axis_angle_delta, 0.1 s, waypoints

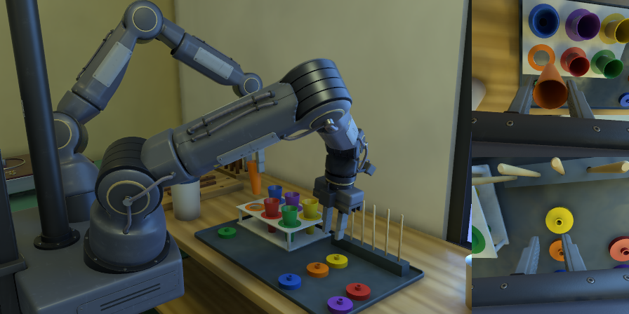R 535 -227 889, -1 13 -99, 0 -99 -13, 30. L 527 58 981, 0 -10 -99, 0 -99 10, 42. Base. Camera -244 -947 1380, 55 78 -28, 81 -58 -4

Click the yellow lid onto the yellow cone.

right position: 0.4 -0.2 -1.2; rotation: -1.00 -0.06 0.00 4.5; gripper: 2.8
left position: 0.2 0.3 -1.3; rotation: 1.00 0.01 0.00 4.0; gripper: 3.7
base: 0.0 0.0 0.0
